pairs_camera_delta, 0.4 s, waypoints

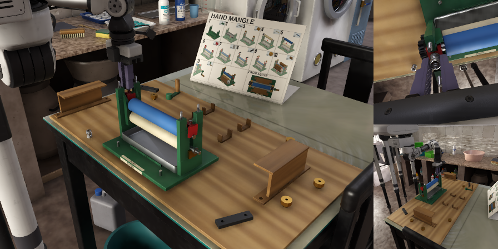R -173 -120 1055, 1 88 47, 69 34 -64, 15. Base. Camera 609, 0 -87 -49

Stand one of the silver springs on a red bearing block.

position x=+0 y=+6 z=+3 grip=-15 | base forward=+0 left=+0 turn_left=+0.0
